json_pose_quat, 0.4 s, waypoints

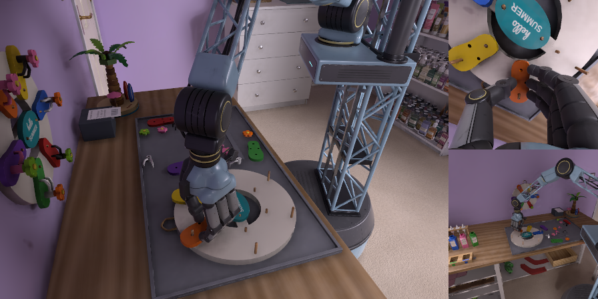R 480 701 65, 1 0 -100, -78 62 -1, 18, tips 0 -25 176, 30 16 178, 0 16 178, -30 19 178. Camera 417 1153 579, 5 -82 -57, -100 -6 1
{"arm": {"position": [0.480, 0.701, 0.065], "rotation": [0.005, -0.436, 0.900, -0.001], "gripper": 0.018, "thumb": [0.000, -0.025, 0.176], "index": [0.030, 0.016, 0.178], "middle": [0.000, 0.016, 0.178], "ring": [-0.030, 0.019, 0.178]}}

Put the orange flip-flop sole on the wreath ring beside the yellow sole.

{"arm": {"position": [0.480, 0.701, 0.057], "gripper": 0.003, "thumb": [0.000, -0.012, 0.172], "index": [0.030, 0.010, 0.176], "middle": [0.000, 0.011, 0.176], "ring": [-0.030, 0.011, 0.176]}}
